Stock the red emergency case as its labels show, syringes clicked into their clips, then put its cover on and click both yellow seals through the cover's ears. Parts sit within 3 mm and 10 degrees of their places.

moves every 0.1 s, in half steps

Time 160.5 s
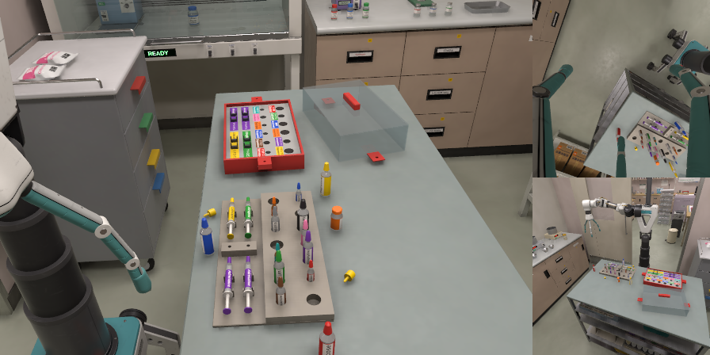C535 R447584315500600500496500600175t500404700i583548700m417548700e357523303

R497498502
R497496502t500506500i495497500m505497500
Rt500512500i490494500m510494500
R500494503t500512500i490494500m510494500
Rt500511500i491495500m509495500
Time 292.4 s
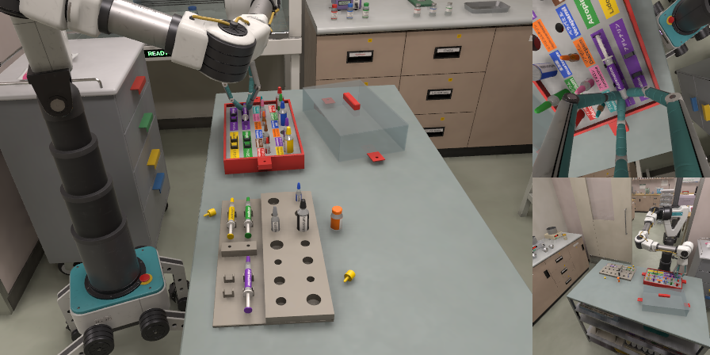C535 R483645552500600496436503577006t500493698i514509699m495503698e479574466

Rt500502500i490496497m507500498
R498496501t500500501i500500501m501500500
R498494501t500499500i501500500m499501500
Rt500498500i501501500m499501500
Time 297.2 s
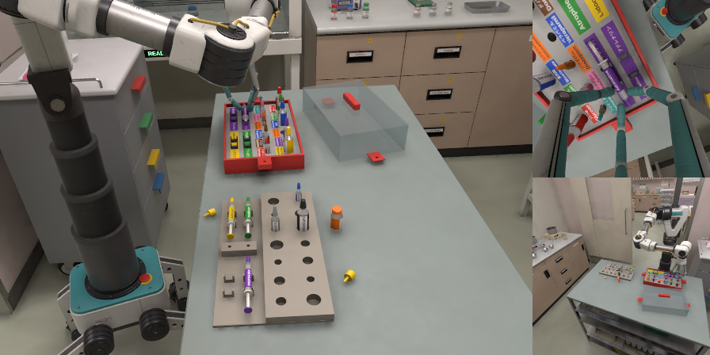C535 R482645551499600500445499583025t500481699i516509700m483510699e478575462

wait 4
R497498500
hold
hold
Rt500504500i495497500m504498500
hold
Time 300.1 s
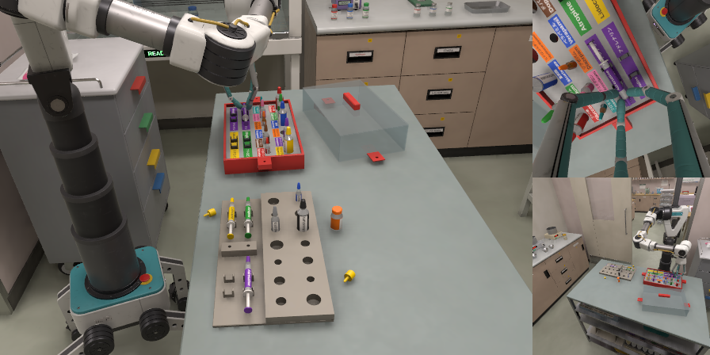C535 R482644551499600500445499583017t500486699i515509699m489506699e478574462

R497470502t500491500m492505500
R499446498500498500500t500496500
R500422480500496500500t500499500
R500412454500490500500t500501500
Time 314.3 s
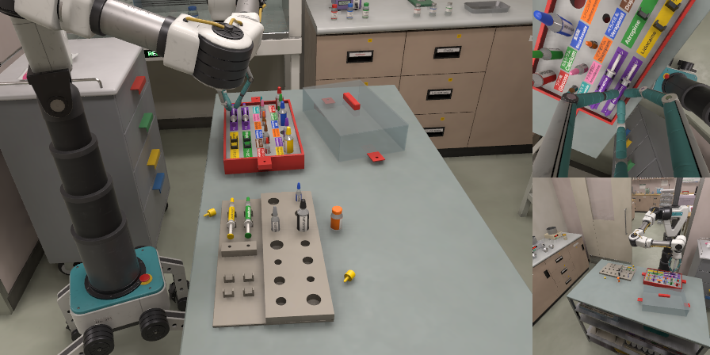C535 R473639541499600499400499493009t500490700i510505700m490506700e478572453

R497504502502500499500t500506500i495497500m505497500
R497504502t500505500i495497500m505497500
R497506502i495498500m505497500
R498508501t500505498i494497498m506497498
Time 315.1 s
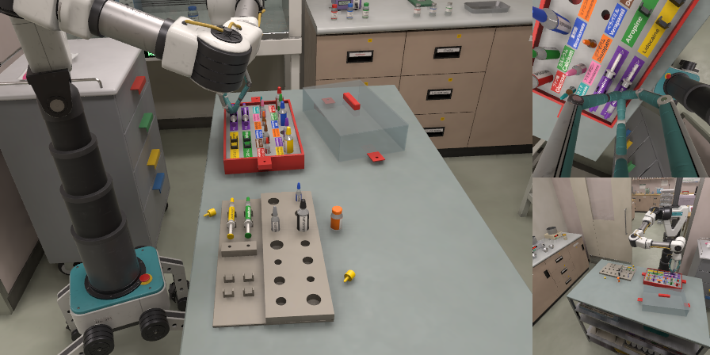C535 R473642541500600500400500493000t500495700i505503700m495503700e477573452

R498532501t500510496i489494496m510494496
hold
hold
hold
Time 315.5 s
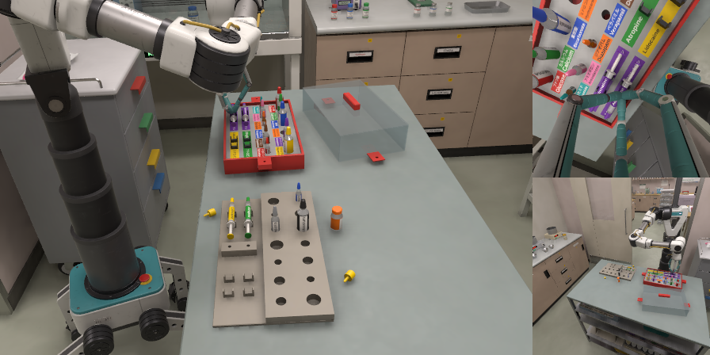C535 R473642541501600501400501493000t500496700i505503699m495503699e477574452

R498512501t500509497
R497494502t500503498i494496498m505497498
R495486514t500493500i504502500m495502500
R494480525t500486500i511506500m489506500
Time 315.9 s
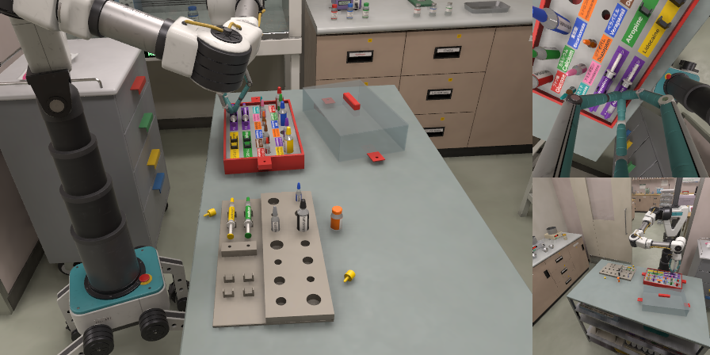C535 R473642541500600500400500493000t500494699i506503699m494504699e477573453

R490480536t500487500i511506500m489506500
R488488540t500492500
R490502539
R493512533
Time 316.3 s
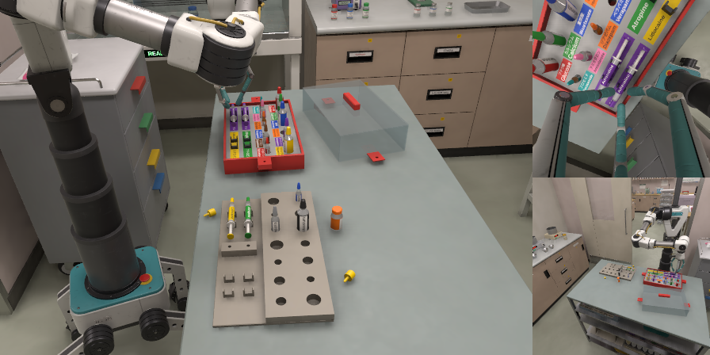C535 R472640548500600500400500493025t500481699i516509699m483510699e478573459

R494524522
R496530511
R495524504
R497512500
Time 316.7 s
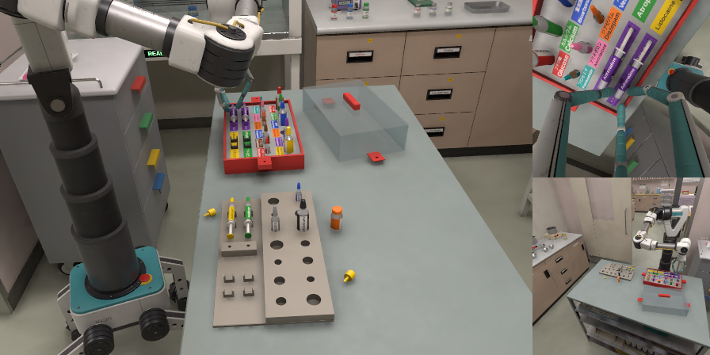C535 R471644550500600500400500493025t500481699i516509699m483510699e478576462

hold
hold
hold
Rt500505500i496498500m503498500
hold
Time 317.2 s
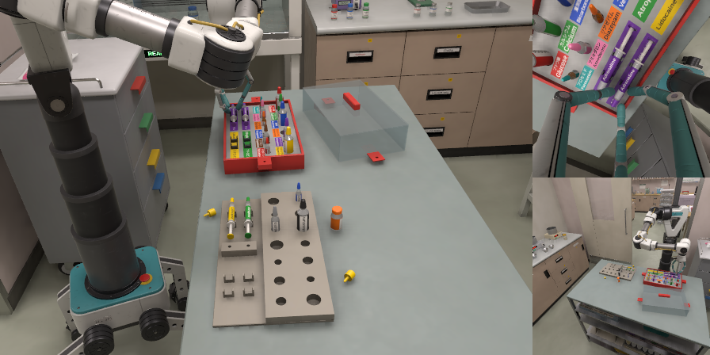C535 R472645550500600500400500493024t500482699i516509699m484509699e478576462

Rt500505500m503498500
Rt500499500i496498500m503498500
Ri497498501m503498501
Ri496497500m503498500
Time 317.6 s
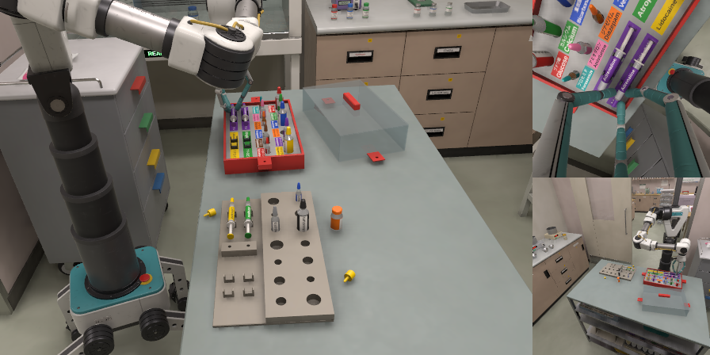C535 R472645550500600500400500493017t500484700i512507699m487507699e478576461

Ri496497500m504498500
Ri499499500m505498500
Rm504498500
Rt500502499i497498498m501499499
Rt500503499i495496498m503498498
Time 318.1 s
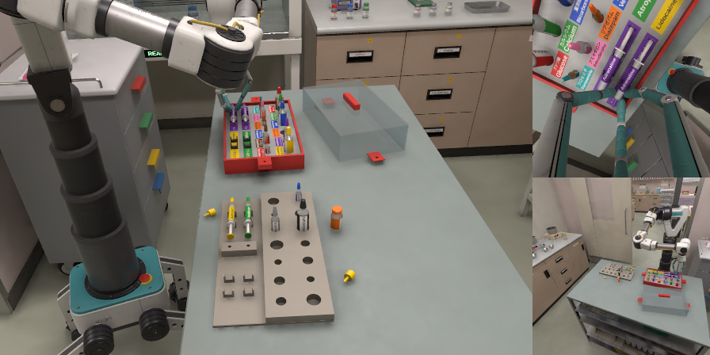C535 R471645550500600500400500493012t500484699i509506700m492505699e478576462

Rt500503499
R498496501
R498492501
R498490501i497497499
R498490501
hold
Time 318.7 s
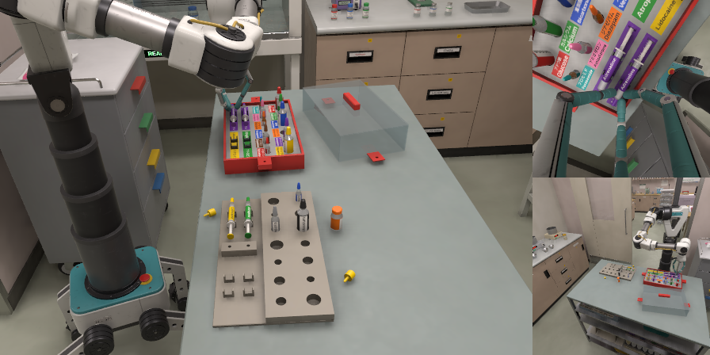C535 R471644550500600500400500493010t500484699i507506700m492505699e478575462

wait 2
Rt500502500
Rt500501500i499499500m501499500
R498496501t500499500i501500500m499500500
hold
Rt500498500i502501500m498501500
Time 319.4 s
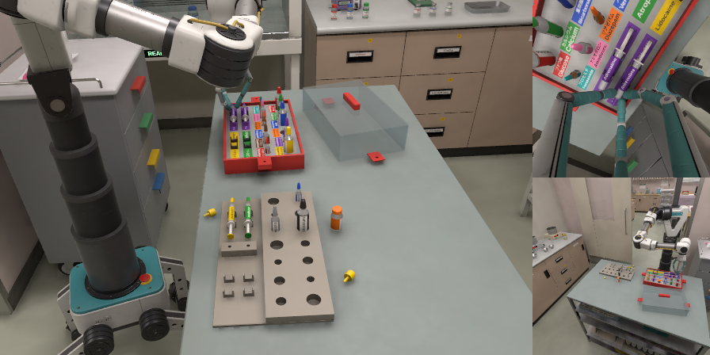C535 R472644550500600500400500493010t500484699i507506700m492505699e478575462

R497484502t500497500i502501500m498501500
R497460502t500496500i503501500m497502500
R499430498t500496500i508504500m493504500
R501404492t500498500
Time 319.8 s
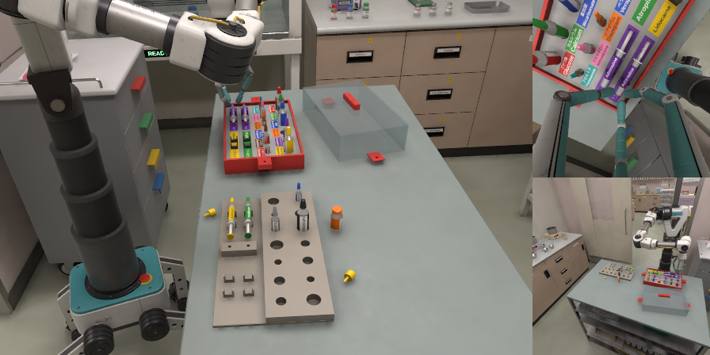C535 R472638550500600500400500493019t500480699i511508700m488507699e479573462

R514404469t500501501
R531426435500502500500i502500500
R546460406t500501500
R554482387
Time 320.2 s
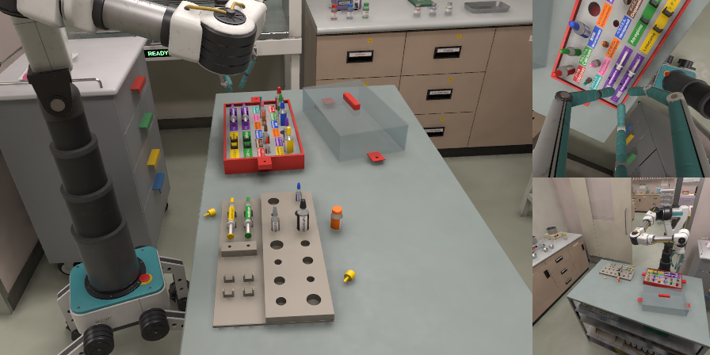C535 R476625541500600501400500494025t500481700i516510700m484510699e480566453

R557494382
R558498383m499500500
R557498384
R557498384
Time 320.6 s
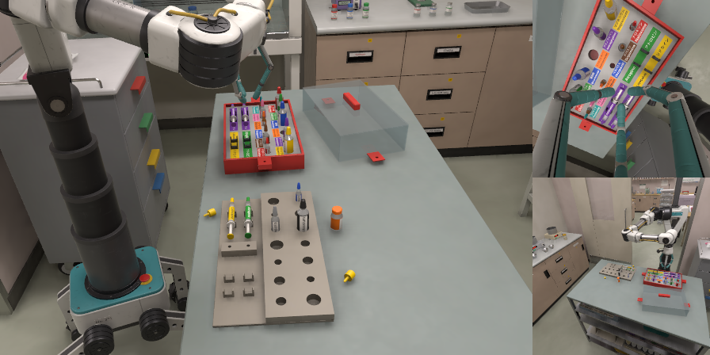C535 R487625521500600501400500494026t500481699i517510700m483510699e474563433

R558498383
R558498383499502498500
R558498383
R557498384498502501500
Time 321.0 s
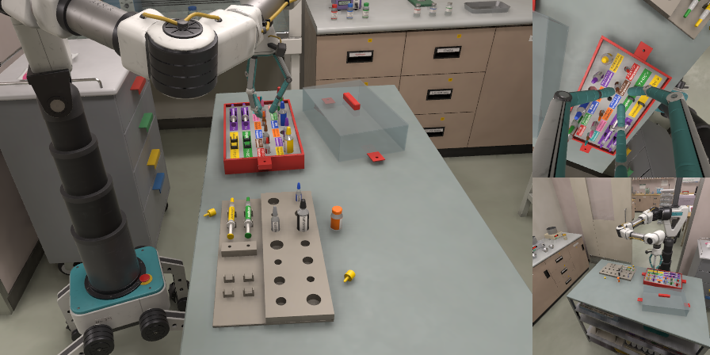C535 R497625500500600501400500495026t500481699i517510700m483510699e466560417

R558498383e452470429
R558498383
R558498383
R557498384
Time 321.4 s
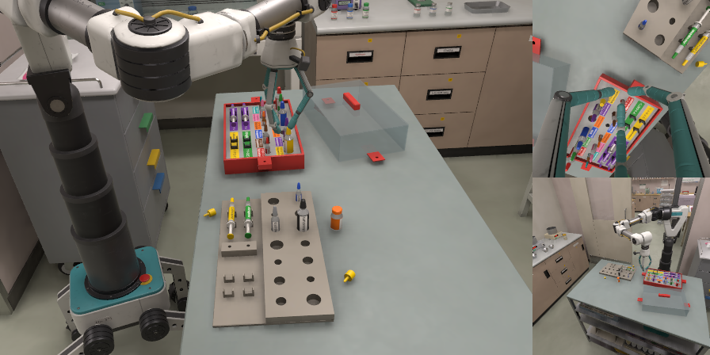C535 R506625482499600500400499495026t500481699i517510700m483510699e458555406

R558498383499502498500
R558498383
R558498383
R557498384
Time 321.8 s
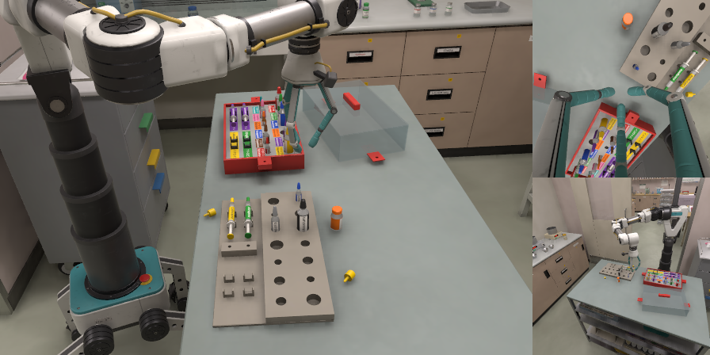C535 R518625459499600500400499496026t500481699i517510700m483510699e452552399

R556498383
R557498384
R553512392
R543536413
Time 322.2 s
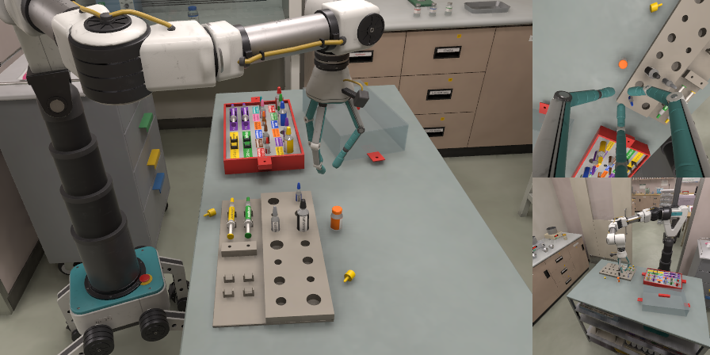C535 R528626439499600501400499496026t500481699i517510700m483510699e449551397

R527558441499502498500
R512566470
R503552490
R497528500
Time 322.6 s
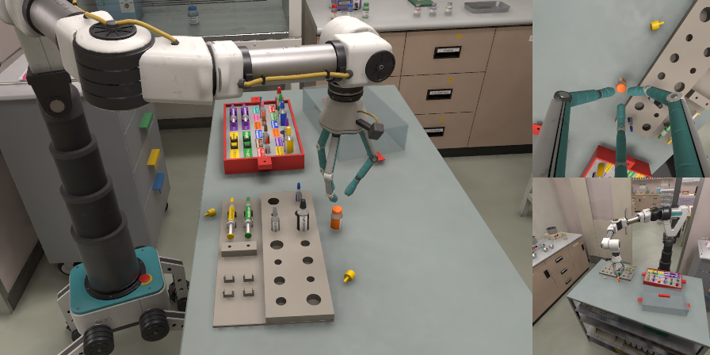C535 R532636431499600500400499497026t500481699i517510700m483510699e449554397

hold
R497500502
hold
hold
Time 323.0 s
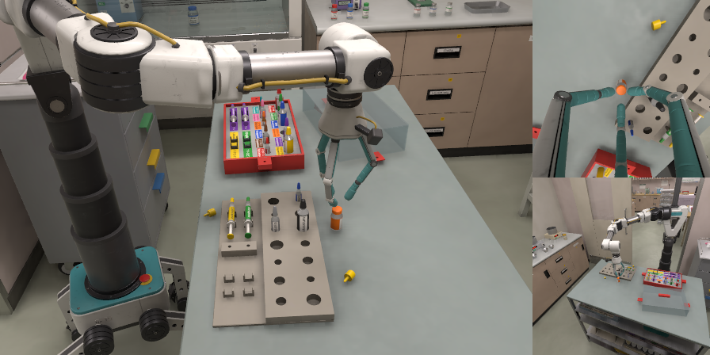C535 R532638431500600500400500497026t500481699i517510700m483510699e449554397

R498512501500498500500t500497500i503502500m497502500
R497528500
R497540500
R497540500
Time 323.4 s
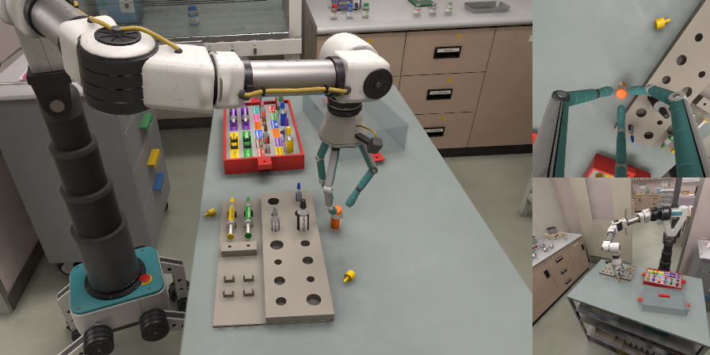C535 R532643431499600500400499496032t500478699i519511700m480511699e450555398

R497528502
R497512502
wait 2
Rt500502500i497498500m502499500
Rt500504500i495497500m504498500
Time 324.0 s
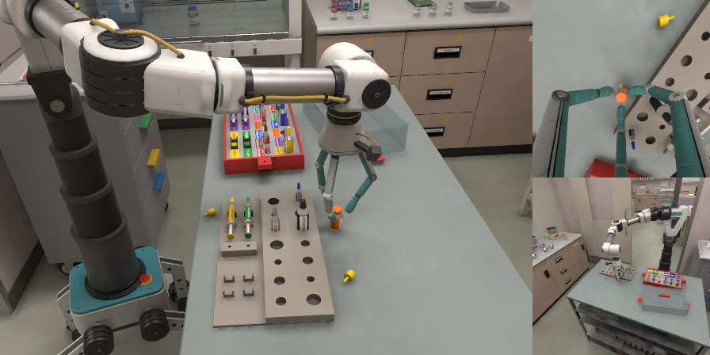C535 R532646431500600500400500496032t500478699i519511700m480511699e450557398

Rt500504500
Rt500504500i495497500m503498500
Rt500504500i495497500m503498500
Rt500504500i495497500m503498500
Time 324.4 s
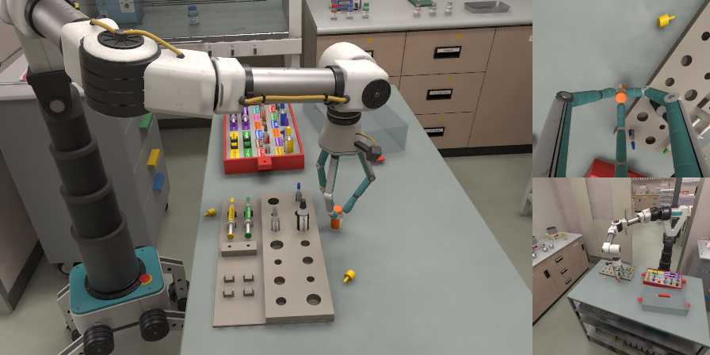C535 R532646431500600500400500496019t500484699i513507700m485509699e450557398

Rt500504500i495497499m503498500
Rt500501500i498498499m501499500
Rt500505498i492495497m507496498
Rt500510496i487492494m513493495
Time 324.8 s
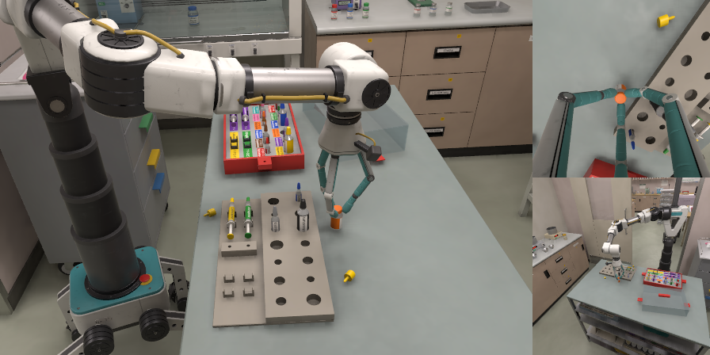C535 R532646431500600500400500496017t500485700i511506700m486508700e450557398

R497494502t500512495i484491493m516491493
R497476502m515491494
R497450502
R498416501
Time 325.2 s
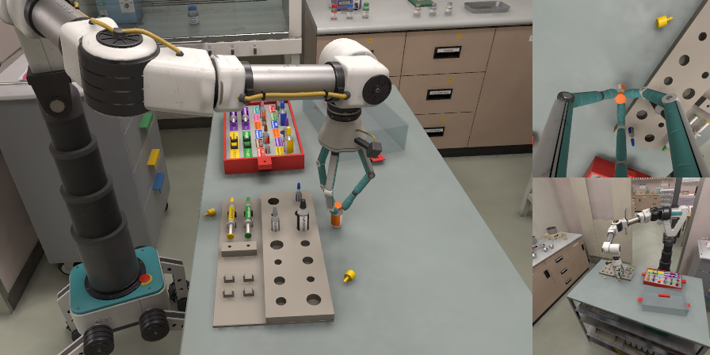C535 R532643431500600500400500496014t500486698i510506699m487508699e450556398

R498390501t500507498i490494496m510494496
R497372502
R494370512
R486394547500498500500e508474504
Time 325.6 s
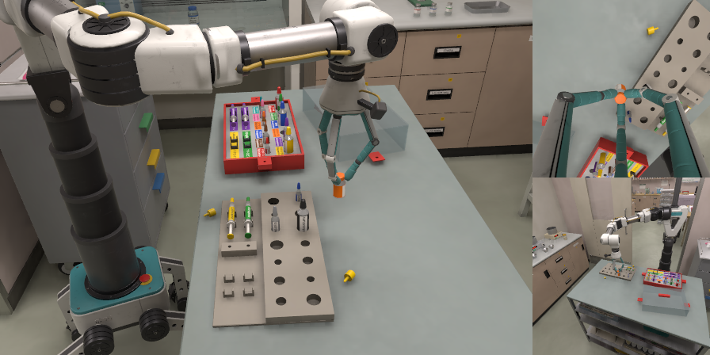C535 R532623431500600500400500496015t500486698i510506699m487508699e449551396

R475426585
R466462616500496500500
R463482628
R461494632500496503500
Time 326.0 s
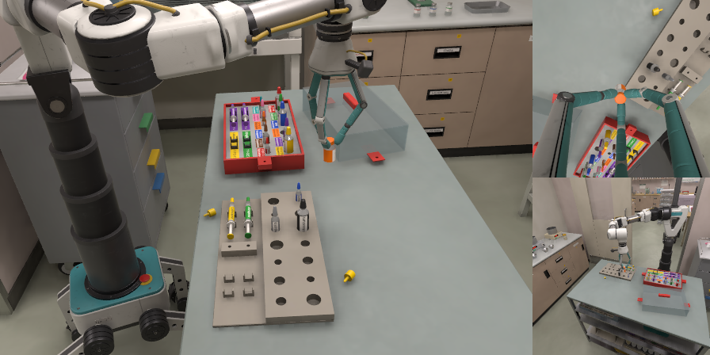C535 R528614447500600500400500494015t500486698i510506699m486508699e453549399

R461496635501496502500
R461498635
R461496635500496500500
R461496632
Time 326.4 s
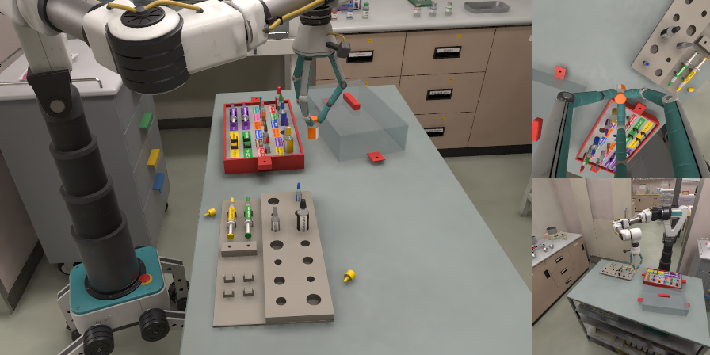C535 R522614470500600500400500492015t500486698i510506699m486508699e460552407

R461496632501496502500
R461498632501496502500e546508565
R462498634e547508573
R462496634500496500500
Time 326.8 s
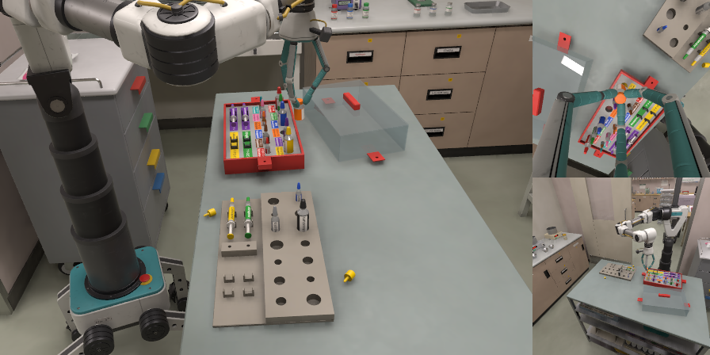C535 R516614493499600500400499490015t500486698i510506699m486508699e469554419

R461502632
R464520620
R469546600502498499500
R478576566
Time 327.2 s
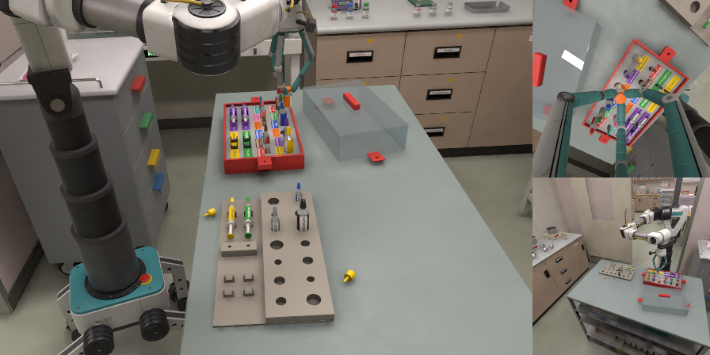C535 R510617514499600500401499489015t500486698i510506699m486508699e476557434

R486594534
R493592511
R497576502
R497546500
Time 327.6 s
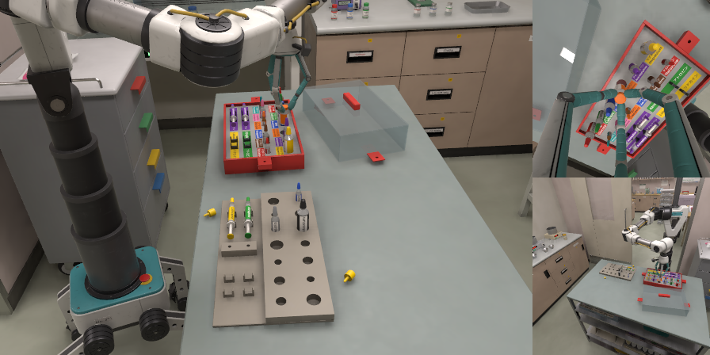C535 R509631519499600500401499488015t500486698i510506699m486508699e475564436

hold
R497504500
Rt500506498m511493495
hold
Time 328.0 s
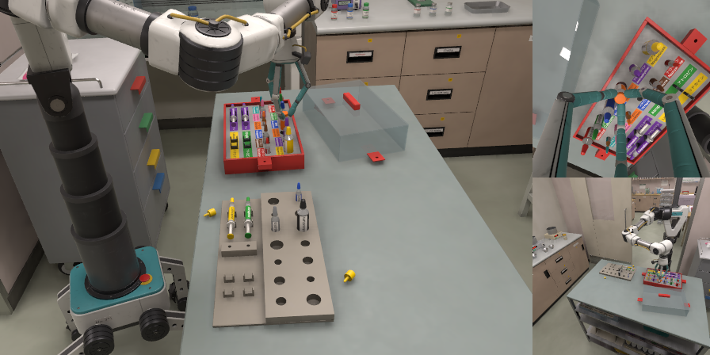C535 R509636518500600501401500488015t500486698i510506699m487508699e475565436

hold
R498498501500500503500
R499502498499500506500t500507498m510494496
R499508498498500507500
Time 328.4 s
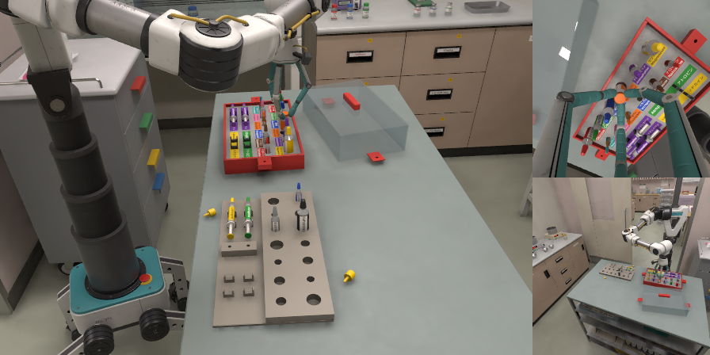C535 R509636518498600501401498488015t500485699i510506699m487507698e475565436

R499516498
R497526500
R497530502
R497522502
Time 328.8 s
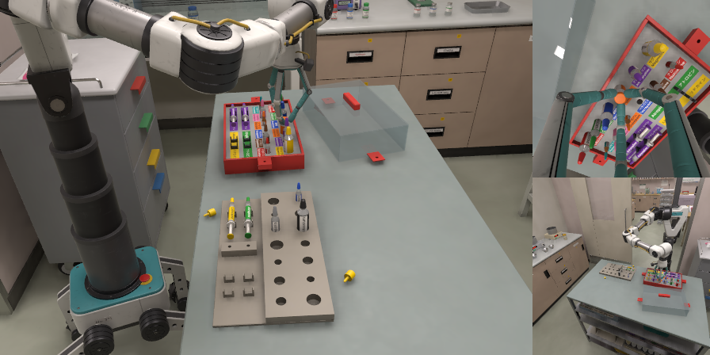C535 R509640518496600500401496488015t500485699i510506699m487507698e475567437

hold
hold
hold
Rt500505499i493496498m507495498
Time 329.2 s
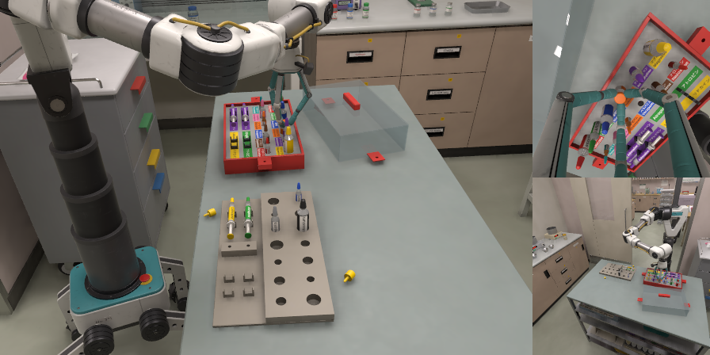C535 R509642518496600500401496488015t500485699i510506699m487507698e475568437

R497496500t500502499i498499499m503498499
R497494500t500499500i501500500m500501500
R497490500t500499500i501501500m499501500
R497472502t500498500i501501500m498501500
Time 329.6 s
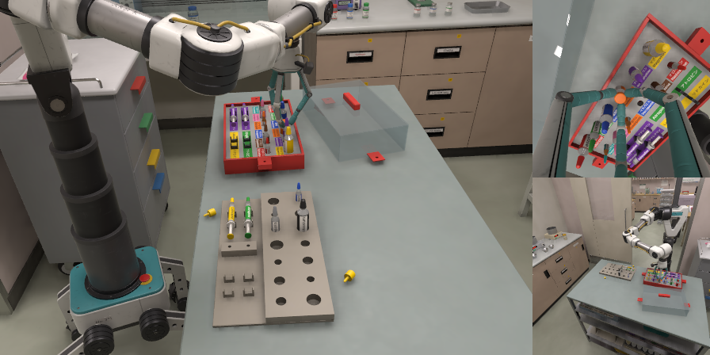C535 R509641518496600500401496488019t500484699i512507700m485509699e475567437

R497450500t500498500i502501500m498501500
R493420491t500497500i502501500m498501500
R485406474i506503500
R470424442499502498500i505503500
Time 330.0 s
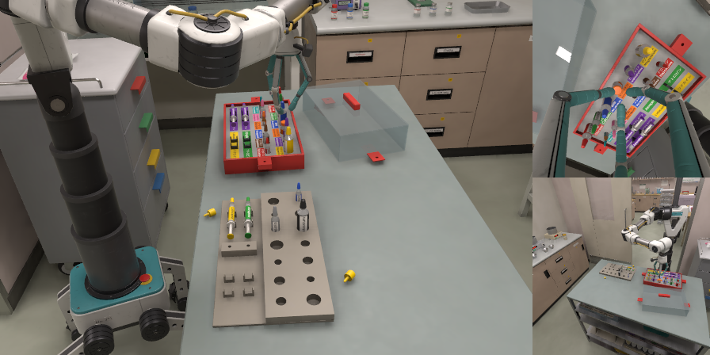C535 R508628515497600500401497488025t500481699i516509700m483510699e475563435

R457454412499504498500t500499501
R448482388
R443494382500504500500m499501501
R443498382500504500500t500499500
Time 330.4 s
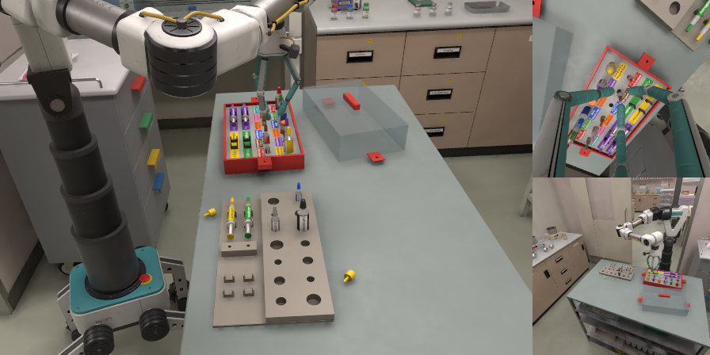C535 R499625497498600500400498491028t500480700i518510700m482510699e467559418

R443498385500506500500
R443496385
R443496385500504500500
R444498384499504498500
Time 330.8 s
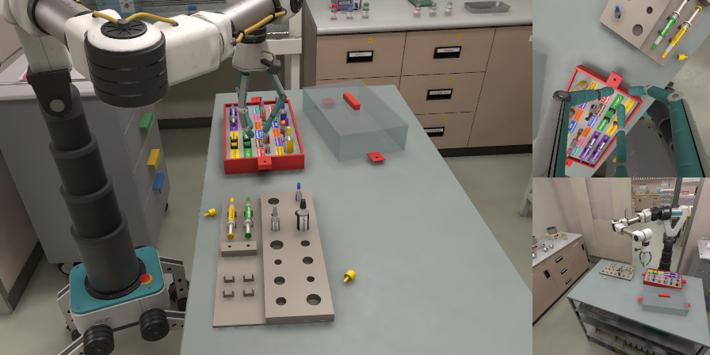C535 R490625476498600500400498493029t500479700i518510700m482511700e452554400

R444498384499506498500
R444498384
R444500386500504500500
R449518395500504500500
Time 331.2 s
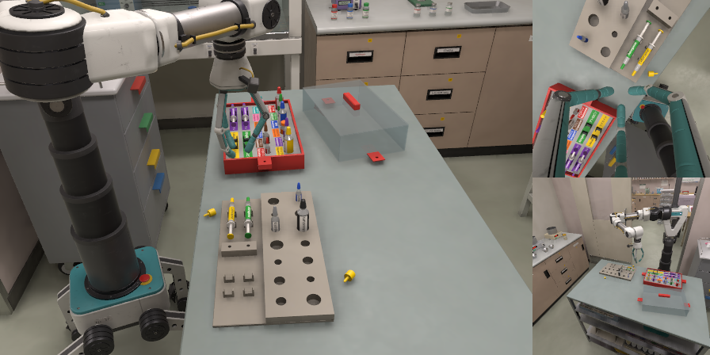C535 R481625456499600500400499496029t500479700i518510700m482511700e433544385

R455540411500504500500
R467568439
R483586468500502500500
R491586489
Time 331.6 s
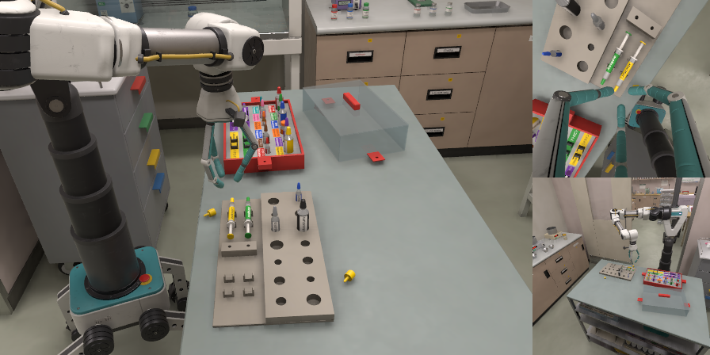C535 R476637446499600500400499498029t500479700i518510700m482511700e422538380

R496572498
R496544501
hold
hold
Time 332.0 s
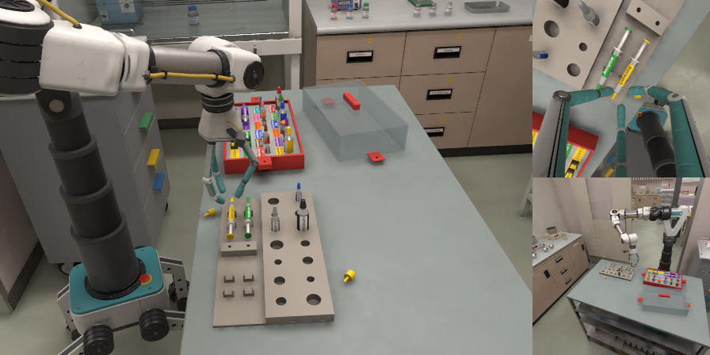C535 R476645446499600500400499498029t500479700i518510700m482511700e424540381

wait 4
R500496503
hold
hold
hold
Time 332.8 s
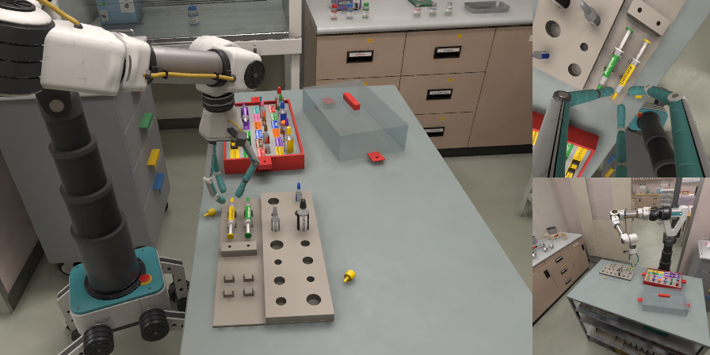C535 R476645446499600500400499498029t500479700i518510700m482511700e424540381

hold
R497512500
R497526500499498498500
R497538500
R496536501
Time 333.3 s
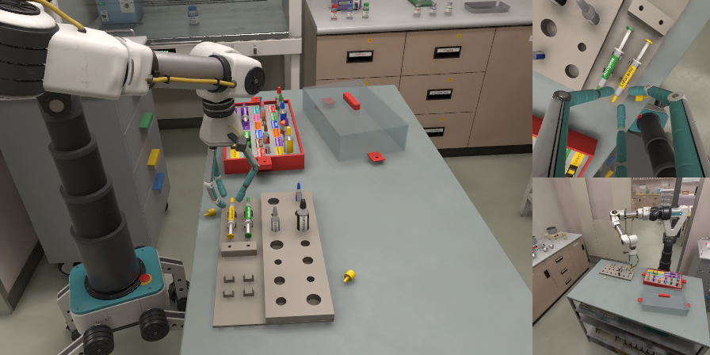C535 R476648446500600500400500497029t500479700i518510700m482511700e425541382

R496526501
hold
hold
hold
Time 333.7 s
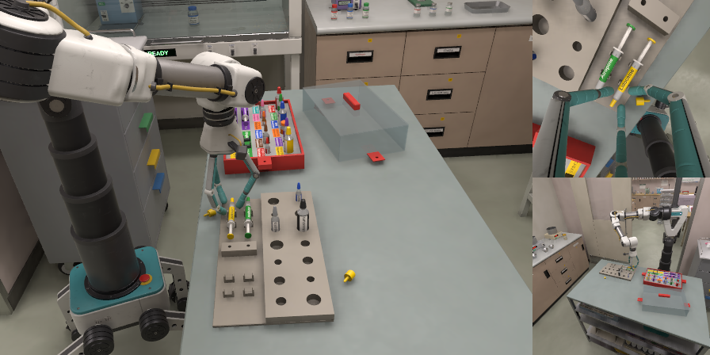C535 R476652445500600500400500497029t500479700i518510700m482511700e426542382

hold
Rt500505500i495498500m505497500
hold
Rt500505500i495497500m505497500
Rt500501500i496497500m505497500
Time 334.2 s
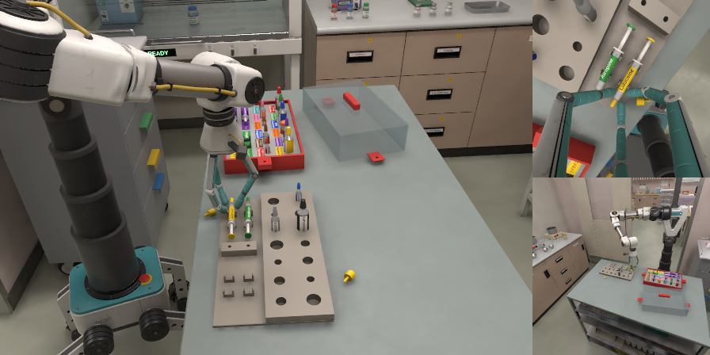C535 R476652445500600500400500497019t500483700i513508700m487508700e426542382

Ri496497500m505497500
Ri496497500m505497500
Ri495497500m505497500
Ri495497500m505497500
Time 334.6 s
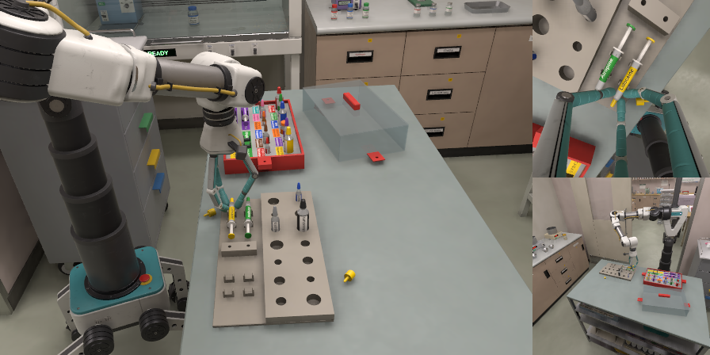C535 R476652445500600500400500497012t500482700i508505700m492505700e426542382

Rt500503499i498499499m503498499
Rt500508498i494496497m508495496
Rt500513496i489493494m513492493
Rt500514495i486491493m515490492
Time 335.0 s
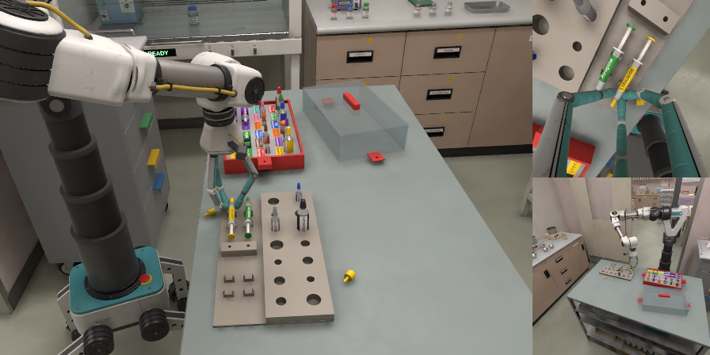C535 R476652445500600500400500497006t500484700i505504698m496504699e426542382

R497486502t500514495i488491494m513490493
R497466502t500512496i491492496m509491495
R498434501t500509497i494493497m507492497
R498406501
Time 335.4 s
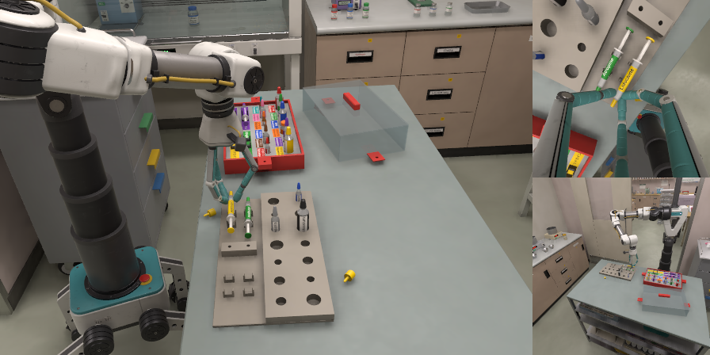C535 R476646445500600500400500497006t500484699i505504698m496504699e424541381

R498388514t500510497m506491497
R496388534t500511497
R495408565
R494444596t500512497i494492497m507490496
